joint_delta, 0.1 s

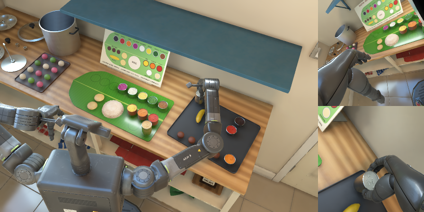R joints 94 55 -72 61 81 -63 -1, 663 -452 98, 1 1 -100, 100 9 1, 47, tips 15 16 124, 24 77 125, 6 78 125, -10 40 58, -21 41 53. L joints 153 49 -65 136 126 -107 94, 224 157 324, 0 0 -100, -100 0 0, 96, tips 15 12 123, 21 -106 124, 4 -106 125, -13 -107 122, -28 -104 102. Torso joints 185. Base. Camera -357 -304 1307, 60 5 -80, 11 -99 3

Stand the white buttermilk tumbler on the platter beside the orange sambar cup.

R512497504495499484497485t501517497i499492499m500490498r500501499l500500499
